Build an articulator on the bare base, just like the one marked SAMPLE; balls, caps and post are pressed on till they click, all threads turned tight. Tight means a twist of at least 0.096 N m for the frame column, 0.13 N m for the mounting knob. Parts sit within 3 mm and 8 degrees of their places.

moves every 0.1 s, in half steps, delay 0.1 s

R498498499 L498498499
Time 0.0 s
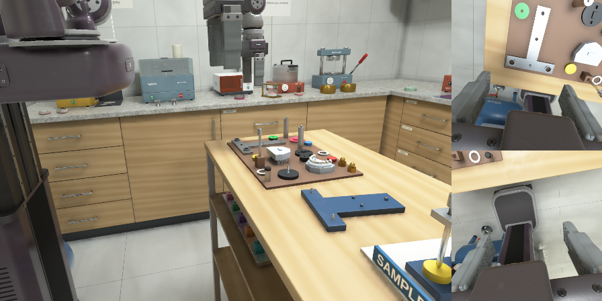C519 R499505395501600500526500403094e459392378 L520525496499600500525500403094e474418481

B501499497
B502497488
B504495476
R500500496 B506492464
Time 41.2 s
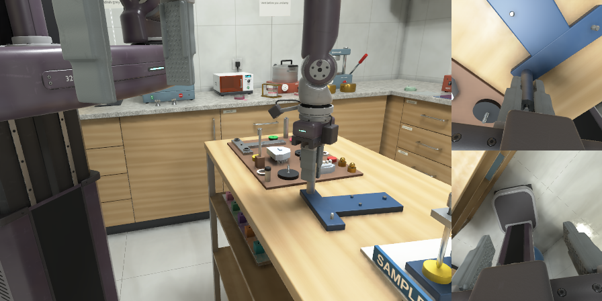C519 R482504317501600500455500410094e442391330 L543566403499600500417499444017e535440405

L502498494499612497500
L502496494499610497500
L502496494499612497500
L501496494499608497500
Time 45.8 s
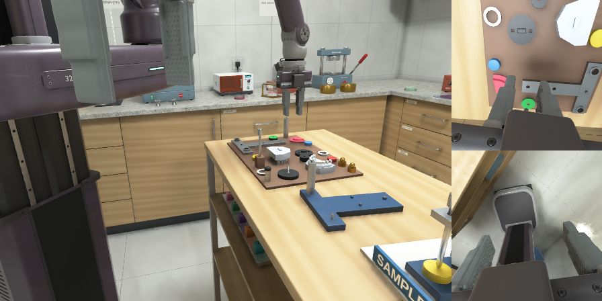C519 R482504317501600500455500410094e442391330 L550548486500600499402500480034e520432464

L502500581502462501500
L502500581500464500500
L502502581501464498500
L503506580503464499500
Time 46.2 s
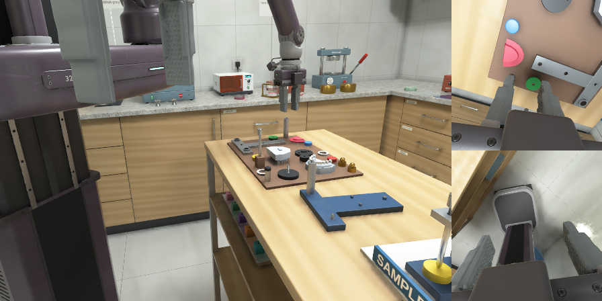C519 R482504317501600500455500410094e442391330 L551549504500600499411499454034e517439473

L503516564503470499500
L502526540502482501500
L500524520502492501500
L498512506
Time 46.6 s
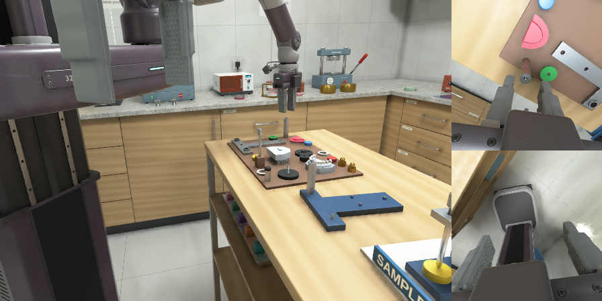C519 R482504317501600500455500410094e442391330 L552553514500600499419499441034e516448478

hold
hold
hold
hold
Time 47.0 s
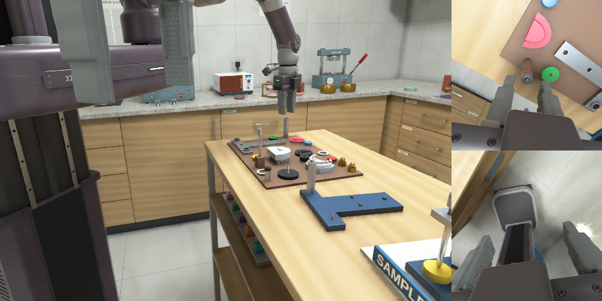C519 R482504317501600500455500410094e442391330 L552554514500600500419500441034e516449478

L498516499
L499534497
L499544497
L499548497
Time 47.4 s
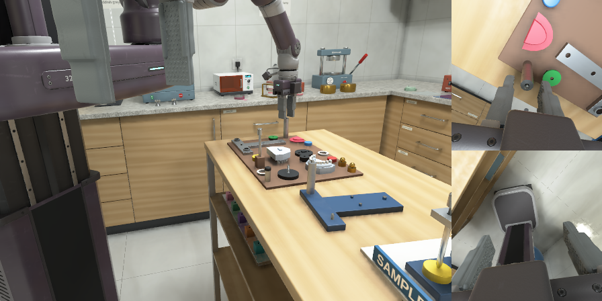C519 R482504317501600500455500410094e442391330 L552560513500600500419499441034e517454478

L498542499501498498500
L498532499
L496516498
hold
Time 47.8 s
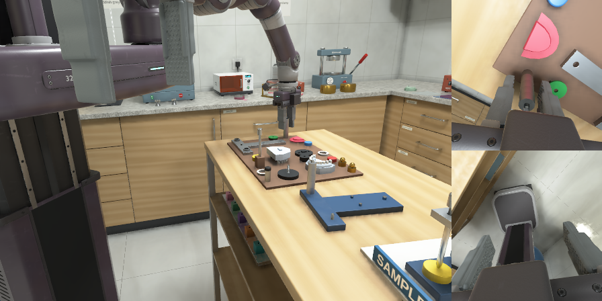C519 R482504317501600500455500410094e442391330 L552568513500600500420500440034e518460479

hold
L498498499
L498498499500500500466
hold
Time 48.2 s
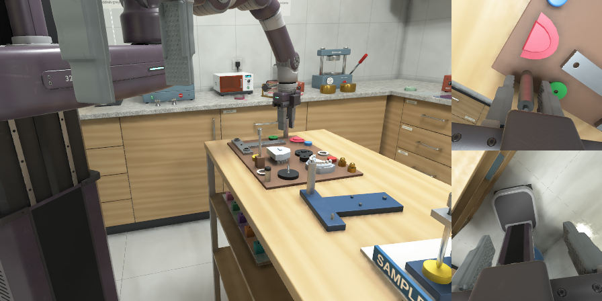C519 R482504317501600500455500410094e442391330 L552568513500600500420500440034e518460479

hold
hold
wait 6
L498478490500498500500
L496458479500494500500
